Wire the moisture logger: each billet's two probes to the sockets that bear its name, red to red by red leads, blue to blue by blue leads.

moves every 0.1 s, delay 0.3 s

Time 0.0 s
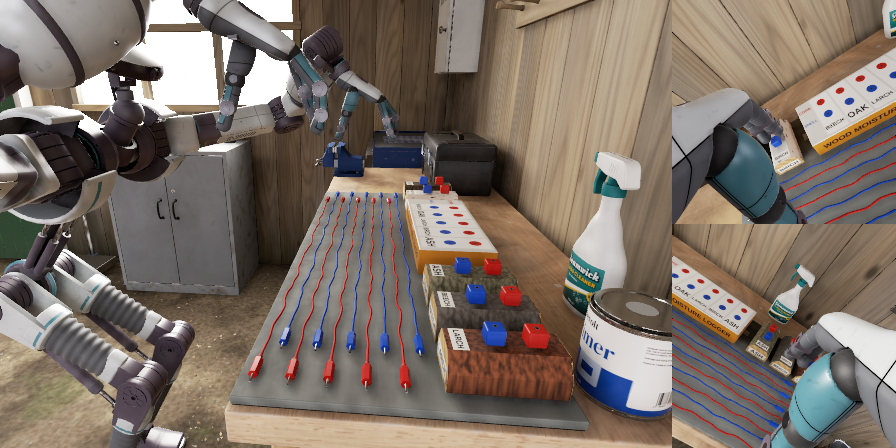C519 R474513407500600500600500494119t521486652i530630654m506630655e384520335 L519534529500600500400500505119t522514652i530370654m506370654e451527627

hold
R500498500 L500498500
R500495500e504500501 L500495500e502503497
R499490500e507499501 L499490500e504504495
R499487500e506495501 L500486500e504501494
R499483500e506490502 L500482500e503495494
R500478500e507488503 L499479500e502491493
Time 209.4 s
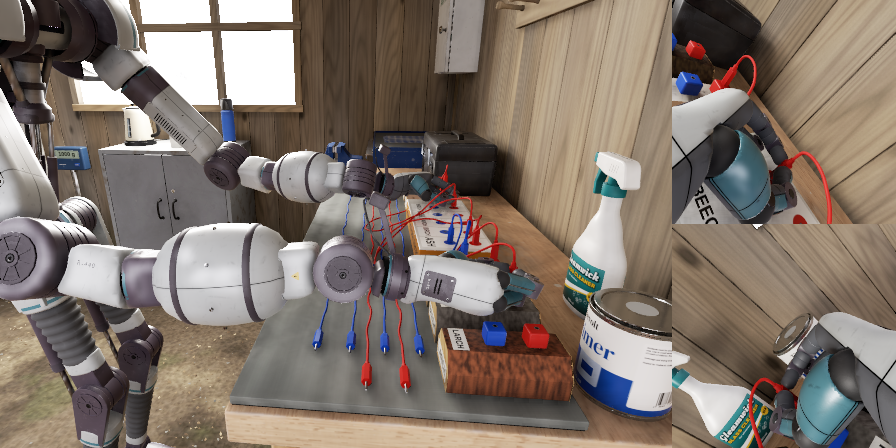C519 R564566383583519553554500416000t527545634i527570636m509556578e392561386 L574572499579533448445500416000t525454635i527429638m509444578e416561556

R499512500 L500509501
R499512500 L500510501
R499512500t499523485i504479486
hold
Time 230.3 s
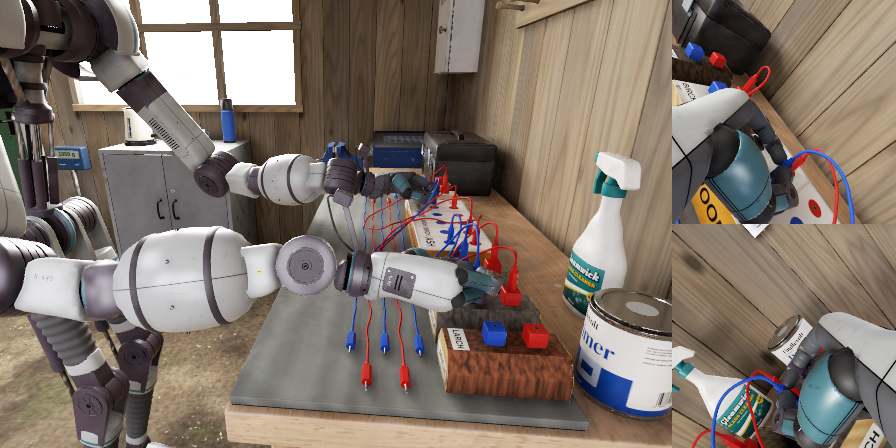C519 R552565385582520553554500416000t524546634i527571636m509556579e378565379 L562571500579533449446501416000t526454634i527429636m509444578e406567561

hold
R496503497 L498504501
R495505497 L499504501
R496507497 L500504500
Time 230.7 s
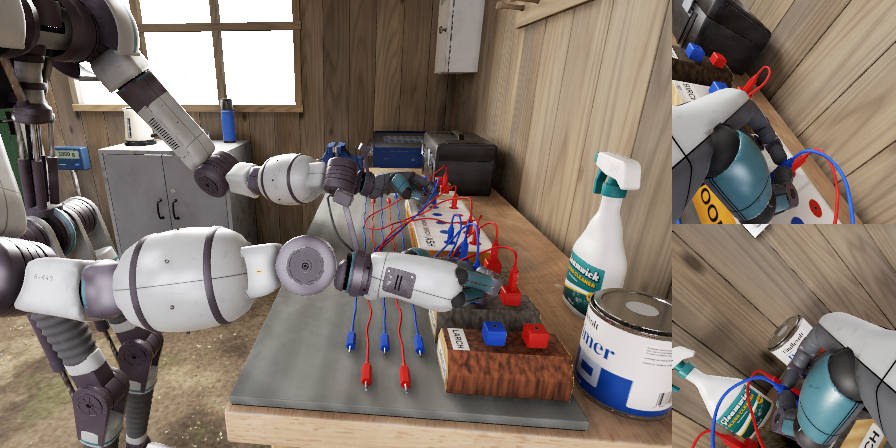C519 R552566385582520553554500416000t524546634i527571636m509556579e378565379 L562571501579533449446501416000t526454634i527429636m509444578e406567561

R496509497 L501504499
R496511497 L501504501
R497512497 L499504502
R498513498t502523485i504479485 L498503502
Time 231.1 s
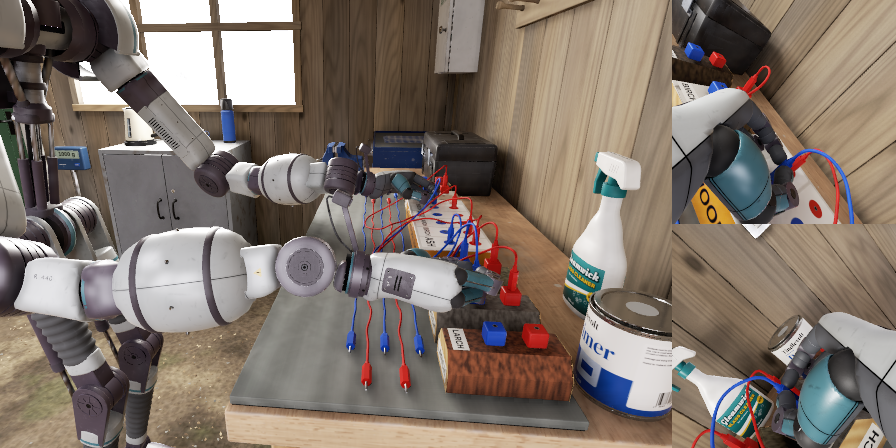C519 R551566385582520553555499416000t524546635i527571636m509556579e378566380 L563571500579533449446501416000t527454634i527429636m509444578e406567560

R499514498 L496503500t500479487i505522484
R499514498 L497503499
R499513498 L499503497
L500505498
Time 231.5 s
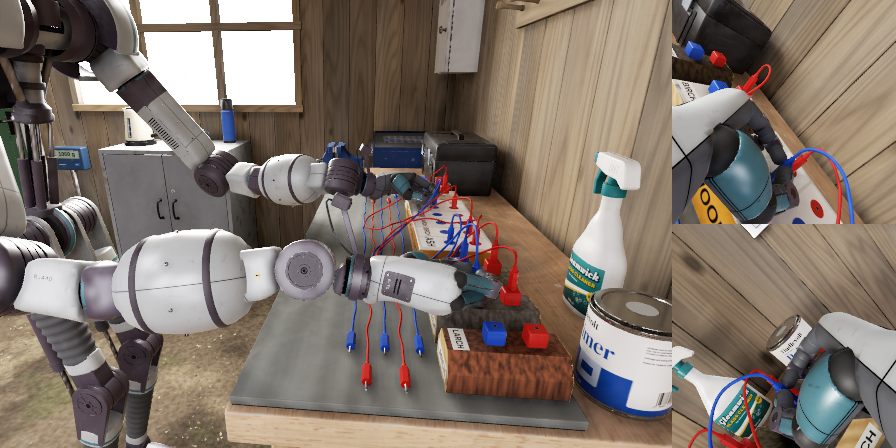C519 R551567384582520553554499416000t528546635i528571636m509556579e379566380 L563572501579533449446501416000t527454634i527429635m509444578e406567560

R499510498 L500507500
L500509501
L500510500
L500512500
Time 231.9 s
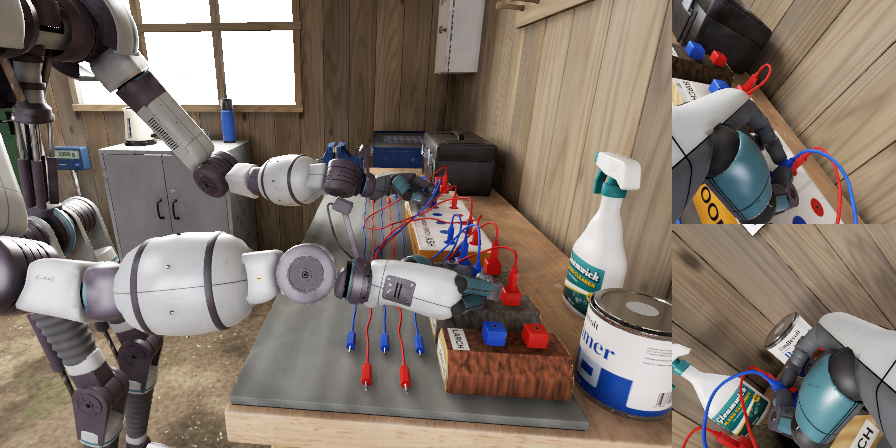C519 R552568385582520553554499416000t528546635i529571636m509556579e379566380 L563573501579533449446501416000t527454634i527429635m509444578e406567559

L500513500
L500511500
L500512500t500477485i504521486
hold
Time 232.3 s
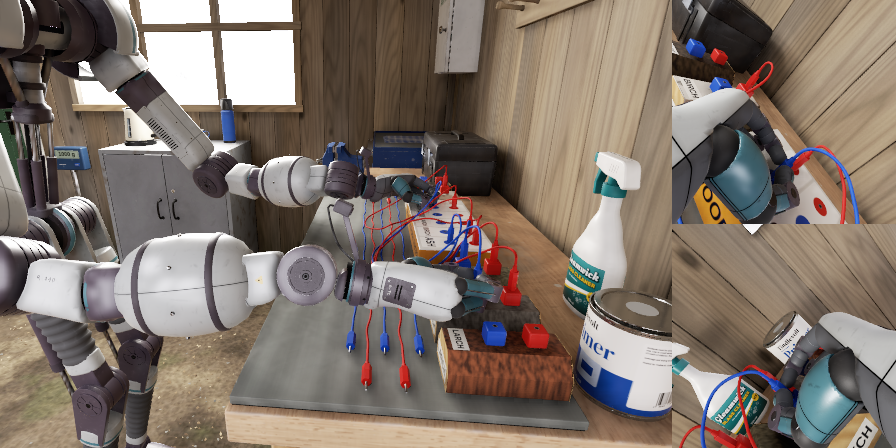C519 R552569385582520553554499416000t528546635i529571636m509556579e379566381 L563574501579533449446501416000t527454634i527430635m508444578e406568559

L500512500
hold
hold
R501507499 L501508500
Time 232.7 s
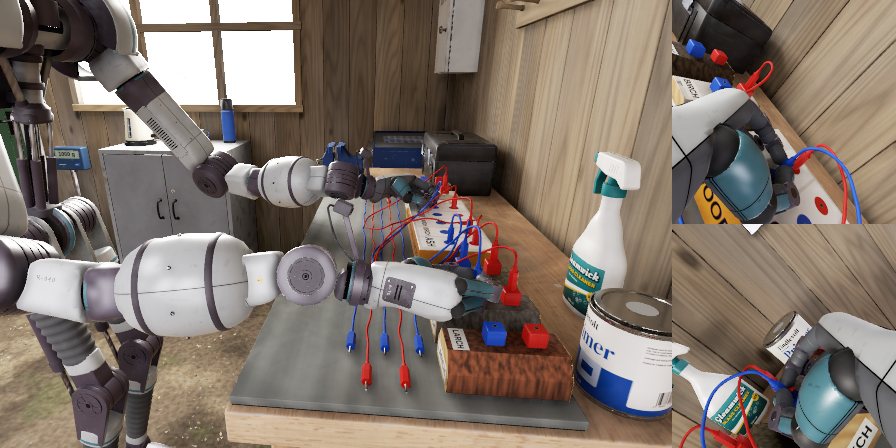C519 R552569385582520553554499416000t528546635i529571636m509556579e379566381 L563574501579534449446502416000t528454634i528430635m508444578e406568559

R503508499 L501504500
R502508498
R501509497 L501504500
R499510497 L501504500
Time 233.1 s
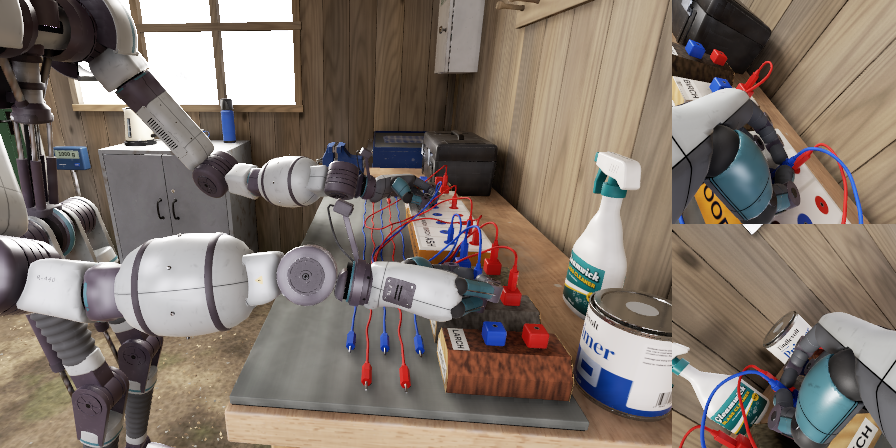C519 R552569385582520553554499416000t528546634i529571636m509556579e379566381 L563574501579535449446502416000t528454634i528430635m508444578e406568559

R498511497 Le500499503
R499511499
R499511500
R500511499
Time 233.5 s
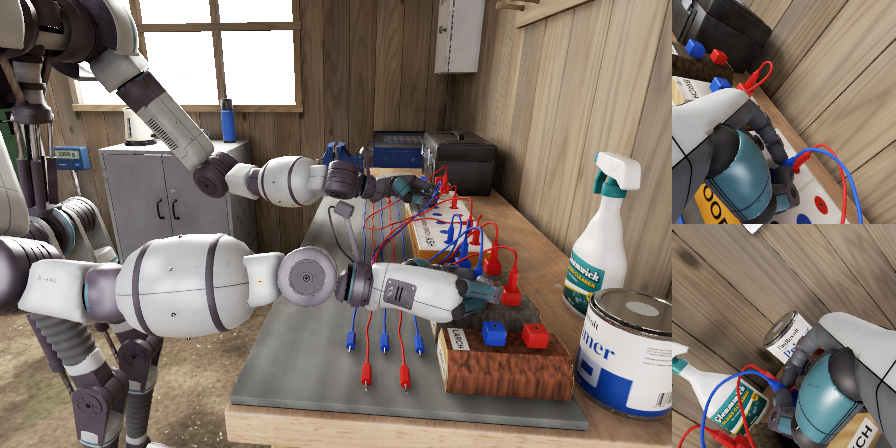C519 R552569385582520553554499416000t528546635i529571636m509556579e379566381 L563574501579534449446501416000t527454634i528430635m508444578e406567559

hold
R500511498
hold
hold
R500508499t499519488i502482489 L501504500t500481488i502518489
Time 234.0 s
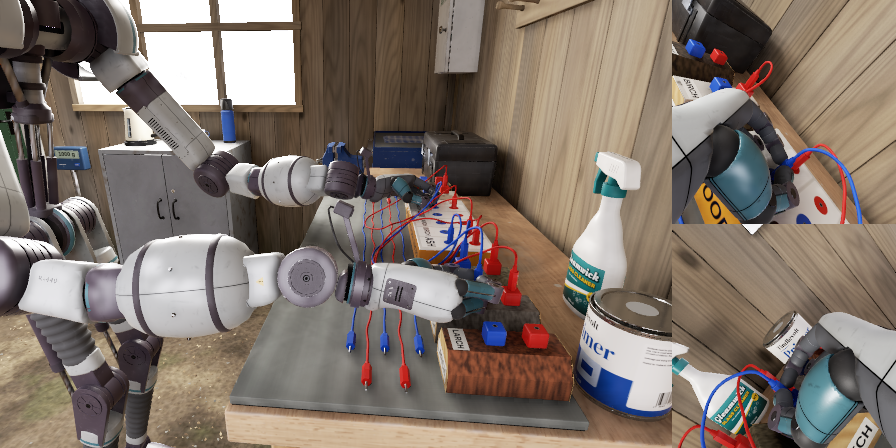C519 R552569385582520553554499416000t528546634i529571636m509556579e379566381 L563574501579534449446501416000t527454634i528430635m508444578e406567560

R501506499t499513492i501487493 Lt500487492i502512493
R501505499t499505498i500495498 Lt500495498i500504498
Rt501500500i501500500 Lt500501500i499500500
Rt501499500i501501500 Li499499500
Rt500499500 Lt500501500i499499500
Rt499499500i500502500 Lt500501500i500498500
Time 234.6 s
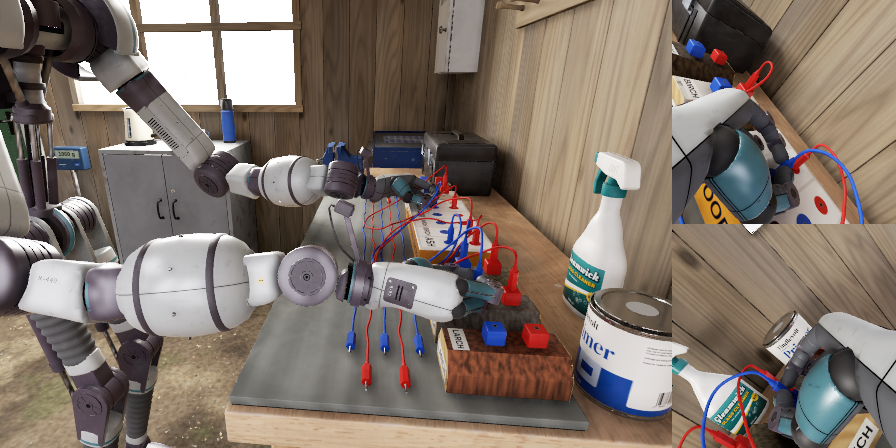C519 R552569384582521553554499416000t528546635i528571636m509556579e379566381 L563574501579534449446501416000t527455634i529429636m508444578e406567560

Rt499497500i499504500 Lt500503500i499496500
Rt499496500i499505500 Lt501504500i500496500
Ri500502500
Lt500502500i500499500
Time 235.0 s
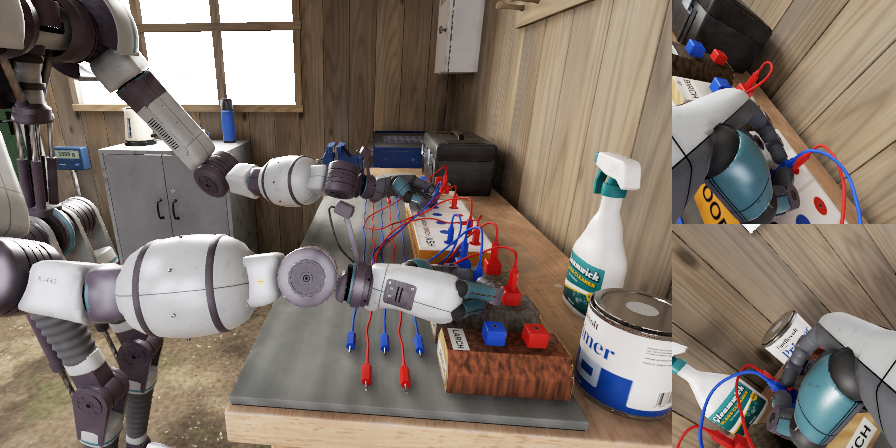C519 R552570384582521553554499416001t529544635i529573636m509556579e379566381 L563574501579534449446501416001t527457634i528427636m508444578e406567560

Rt499499499i499500500m500499506 Li500499500m500500501
Rt498499499i499502500m500500507 Lt498501500i499499500m500500506
Rt497499499i498502500m500500507 Lt498500499m500501507
Rm500500507 Lt498500499i499499500m500501514
